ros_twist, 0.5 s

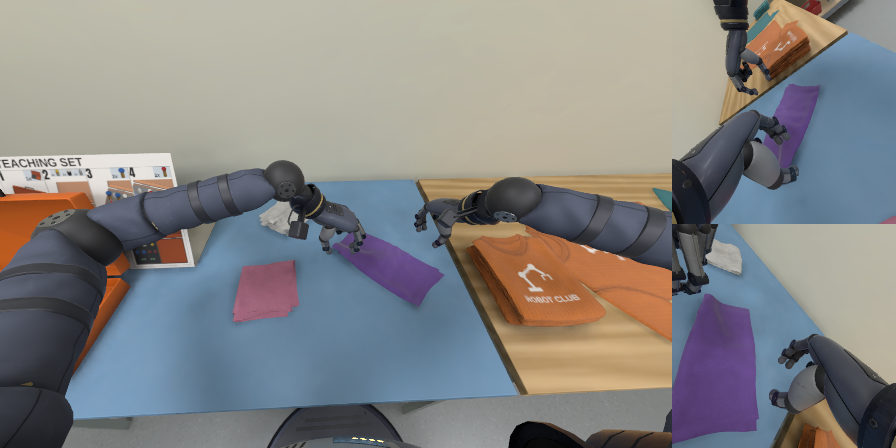R 495 -260 104, 1 0 -100, 96 29 1, 42, tips 15 19 124, 24 76 125, 6 76 125, -10 40 66, -21 39 59. L 464 -34 103, -1 0 -100, -11 99 0, 41, tips 15 -19 124, 24 -75 126, 6 -76 125, -10 -40 66, -21 -39 59. Base. Head -3 46. Camera 131 -4 532, 70 -4 -72, -5 -100 0

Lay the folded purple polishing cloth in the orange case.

right_twist: {linear: {x: -0.049, y: -0.035, z: -0.020}, angular: {x: 0.01, y: 0.01, z: -0.61}}
right_gripper: {position: 0.039}
right_thumb: {thumb_x: 0.000, thumb_y: 0.005, thumb_z: -0.001}
right_index: {index_x: 0.000, index_y: 0.000, index_z: 0.000}
right_middle: {middle_x: 0.000, middle_y: -0.003, middle_z: 0.000}
right_ring: {ring_x: 0.000, ring_y: 0.000, ring_z: 0.000}
right_little: {little_x: 0.000, little_y: 0.000, little_z: 0.000}
left_twist: {linear: {x: 0.076, y: -0.039, z: -0.021}, angular: {x: 0.00, y: -0.01, z: 0.54}}
left_gripper: {position: 0.040}
left_thumb: {thumb_x: 0.000, thumb_y: 0.000, thumb_z: 0.000}
left_index: {index_x: 0.001, index_y: -0.001, index_z: 0.000}
left_middle: {middle_x: 0.000, middle_y: 0.003, middle_z: 0.000}
left_ring: {ring_x: 0.000, ring_y: 0.000, ring_z: 0.002}
left_little: {little_x: 0.000, little_y: 0.000, little_z: 0.000}
cmd_vel: {linear: {x: 0.000, y: 0.000}, angular: {z: 0.000}}
head: {pan: 0.00, tilt: 0.00}
